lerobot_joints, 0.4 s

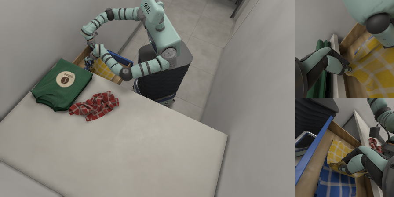R joints 73 53 -49 86 138 -98 -38, 539 -143 809, -1 0 -100, -35 94 1, 0, tips 12 29 105, 18 41 105, 3 41 106. L joints 95 23 -70 77 69 -86 71, 633 -53 810, 11 22 -97, -88 47 1, 0, tips 14 -29 105, 18 -42 105, 3 -43 105. Torso joints 134. Base. Camera 602 827 1898, -25 -38 -89, -93 36 10
{"right_j1.pos": 73.4, "right_j2.pos": 53.1, "right_j3.pos": -48.6, "right_j4.pos": 85.7, "right_j5.pos": 138.4, "right_j6.pos": -97.7, "right_j7.pos": -37.9, "right_grip.pos": 0, "right_thumb_x.pos": 11.6, "right_thumb_y.pos": 29.1, "right_thumb_z.pos": 104.5, "right_index_x.pos": 18.0, "right_index_y.pos": 41.3, "right_index_z.pos": 105.2, "right_middle_x.pos": 3.2, "right_middle_y.pos": 41.3, "right_middle_z.pos": 106.3, "left_j1.pos": 94.5, "left_j2.pos": 23.3, "left_j3.pos": -70.4, "left_j4.pos": 76.9, "left_j5.pos": 69.1, "left_j6.pos": -86.2, "left_j7.pos": 70.6, "left_grip.pos": 0, "left_thumb_x.pos": 14.3, "left_thumb_y.pos": -29.5, "left_thumb_z.pos": 105.1, "left_index_x.pos": 18.2, "left_index_y.pos": -41.9, "left_index_z.pos": 105.5, "left_middle_x.pos": 3.5, "left_middle_y.pos": -42.9, "left_middle_z.pos": 105.5, "t1.pos": 133.6, "forward.pos": 0.0, "left.pos": 0.0, "turn_left.pos": 0.0}

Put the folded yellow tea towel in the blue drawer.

{"right_j1.pos": 71.7, "right_j2.pos": 50.2, "right_j3.pos": -48.2, "right_j4.pos": 74.9, "right_j5.pos": 137.6, "right_j6.pos": -100.1, "right_j7.pos": -46.5, "right_grip.pos": 0, "right_thumb_x.pos": 18.5, "right_thumb_y.pos": 67.1, "right_thumb_z.pos": 82.6, "right_index_x.pos": 14.4, "right_index_y.pos": 16.5, "right_index_z.pos": 90.1, "right_middle_x.pos": 5.0, "right_middle_y.pos": 26.7, "right_middle_z.pos": 96.9, "left_j1.pos": 93.9, "left_j2.pos": 13.9, "left_j3.pos": -71.5, "left_j4.pos": 59.7, "left_j5.pos": 63.7, "left_j6.pos": -76.0, "left_j7.pos": 62.5, "left_grip.pos": 0, "left_thumb_x.pos": 18.5, "left_thumb_y.pos": -68.1, "left_thumb_z.pos": 81.4, "left_index_x.pos": 14.1, "left_index_y.pos": -15.3, "left_index_z.pos": 89.1, "left_middle_x.pos": 4.4, "left_middle_y.pos": -29.5, "left_middle_z.pos": 97.1, "t1.pos": 133.7, "forward.pos": 0.0, "left.pos": 0.0, "turn_left.pos": 0.0}
